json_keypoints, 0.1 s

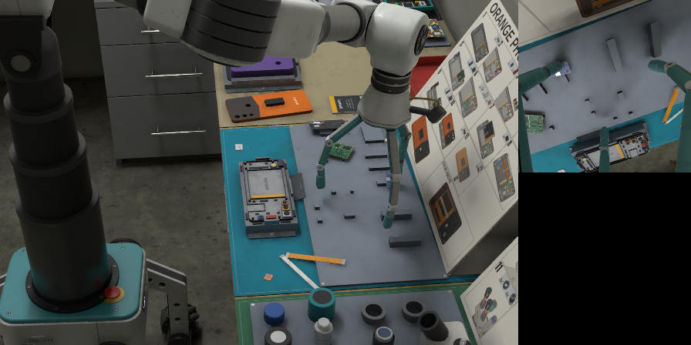R 575 -220 30, -10 -9 -99, -73 -67 13, 147, tips 0 -79 200, 70 40 200, -70 40 200. Base. Camera 343 -1325 958, 3 78 -62, 100 -5 0
{"arm": {"points": [587.0, -209.3, 148.9, 636.2, -163.7, 19.0, 514.8, -276.2, 40.8], "thumb": [0.0, -78.5, 199.7], "index": [70.0, 40.4, 199.6], "middle": [-69.6, 40.1, 199.7]}, "base": [0.0, 0.0, 0.000]}

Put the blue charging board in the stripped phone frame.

{"arm": {"points": [587.2, -207.0, 158.6, 636.3, -161.5, 28.4, 514.5, -274.4, 50.9], "thumb": [0.0, -79.4, 200.1], "index": [69.9, 39.7, 199.4], "middle": [-70.0, 39.7, 199.6]}, "base": [0.1, 0.1, 0.000]}
